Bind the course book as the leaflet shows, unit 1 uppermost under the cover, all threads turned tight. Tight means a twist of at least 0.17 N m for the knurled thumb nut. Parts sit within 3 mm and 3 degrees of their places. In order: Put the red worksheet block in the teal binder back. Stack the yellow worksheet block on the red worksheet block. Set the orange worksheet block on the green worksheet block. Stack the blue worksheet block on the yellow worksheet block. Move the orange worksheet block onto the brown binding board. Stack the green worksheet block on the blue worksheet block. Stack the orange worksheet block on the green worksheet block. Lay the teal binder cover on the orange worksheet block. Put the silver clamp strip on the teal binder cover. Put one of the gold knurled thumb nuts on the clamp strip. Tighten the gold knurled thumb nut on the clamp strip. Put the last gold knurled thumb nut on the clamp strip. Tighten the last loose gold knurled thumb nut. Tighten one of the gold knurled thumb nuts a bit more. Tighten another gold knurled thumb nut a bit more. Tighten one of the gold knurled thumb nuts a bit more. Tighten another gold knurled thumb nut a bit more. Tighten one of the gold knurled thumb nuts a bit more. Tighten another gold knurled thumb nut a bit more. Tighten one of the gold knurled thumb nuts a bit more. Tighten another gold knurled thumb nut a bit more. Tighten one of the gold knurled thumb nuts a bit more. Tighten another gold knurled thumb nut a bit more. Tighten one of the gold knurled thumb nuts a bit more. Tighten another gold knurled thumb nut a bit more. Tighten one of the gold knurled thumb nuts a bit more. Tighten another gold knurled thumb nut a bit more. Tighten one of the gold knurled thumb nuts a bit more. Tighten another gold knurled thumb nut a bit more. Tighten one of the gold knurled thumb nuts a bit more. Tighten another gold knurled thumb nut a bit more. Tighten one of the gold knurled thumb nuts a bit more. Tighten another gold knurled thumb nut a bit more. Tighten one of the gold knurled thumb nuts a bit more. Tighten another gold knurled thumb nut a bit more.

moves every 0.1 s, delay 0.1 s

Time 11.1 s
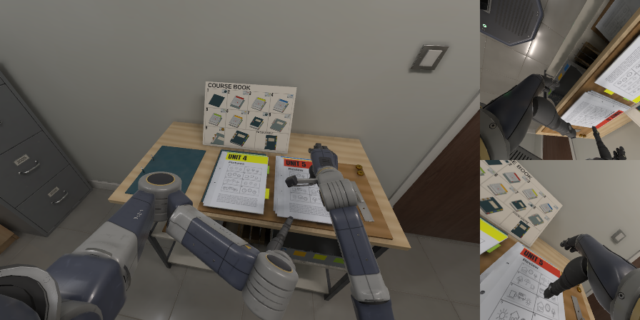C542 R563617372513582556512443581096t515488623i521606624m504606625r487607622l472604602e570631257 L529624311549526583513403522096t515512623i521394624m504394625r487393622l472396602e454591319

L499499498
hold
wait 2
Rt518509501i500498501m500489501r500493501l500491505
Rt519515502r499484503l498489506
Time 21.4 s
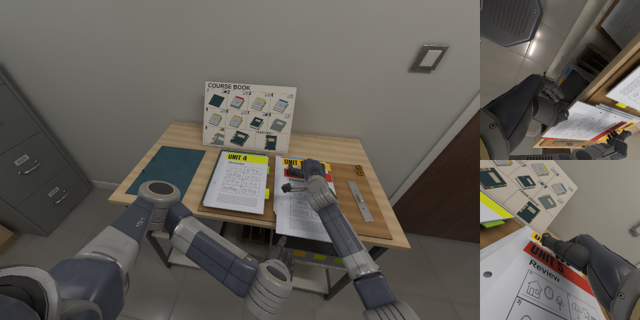C542 R567643388512582556512443581000t576570589i521567625m504568625r487566622l473568609e575628262 L530641313549526583513403522026t515474624i521432626m504432625r488432622l473430609e451597317

R499490498500499498500t480457530i501500500m500499500l499505500e495501501
R499481494500495493500t451445533i500501500l499502500 L500499500
R498472485499489484500t443455521
R496471476497484476500t458471507m500501500l500500501
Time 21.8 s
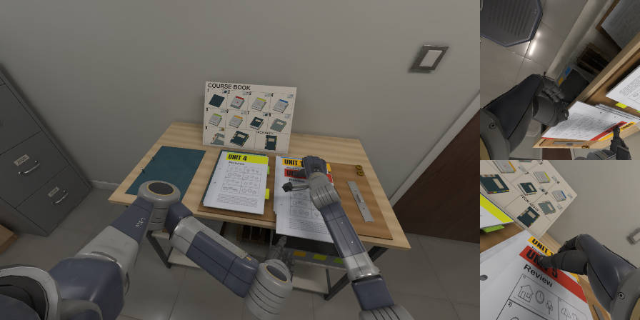C542 R566635385517580557498442582029t535523624i521567625m504567625r487568622l472571609e577628261 L531641313549526583513403522026t515474624i521432626m504432625r488432622l473430609e451597317

R495473472496481472500t480485500
R494474469497479471500t495496499l501499500
R494478466497478470500t499505499e537486487
R495482465496478470500t500513500
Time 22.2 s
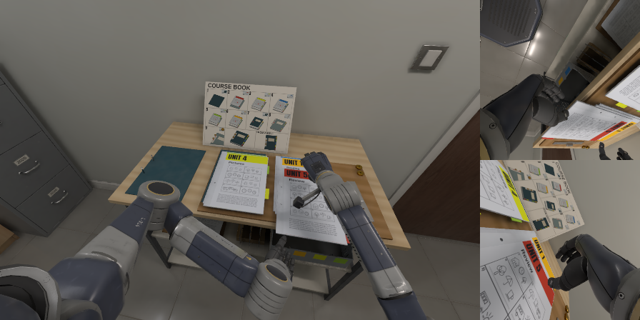C542 R565623373533572562451457576042t515510624i521568625m504568625r487568622l472570609e589624254 L530641313549526583513403522026t515474624i521432626m504432625r488432622l473430609e451596317

R497487465496478470500t500515500 L500500500
R498491464496478470500t500511499i500495499m500497499
R499494463496478470500t500502500i500499500m501500500 L499499500
R500496463497478470500t500504499i500499500m500499500 L499499500
